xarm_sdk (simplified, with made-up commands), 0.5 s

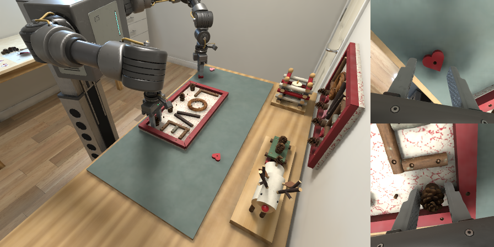R 358 -166 40, 0 0 -100, -26 -97 0, 37. L 480 309 50, 0 0 -100, 37 -93 0, 46. Base. Camera 619 -780 630, -15 72 -68, 98 21 0
right.set_servo_cartesian([358.1, -166.4, 40.3, 179.7, 0.0, -15.1])
right.set_gripper_position(283)
left.set_servo_cartesian([480.3, 309.0, 50.0, 179.8, -0.1, 21.5])
left.set_gripper_position(357)
base.move(0.0, 0.0, 0.0)

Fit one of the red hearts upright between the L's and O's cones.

right.set_servo_cartesian([361.5, -168.1, 89.4, 179.9, -0.4, -15.7])
right.set_gripper_position(353)
left.set_servo_cartesian([480.2, 308.4, 26.7, 180.1, -0.2, 21.1])
left.set_gripper_position(57)
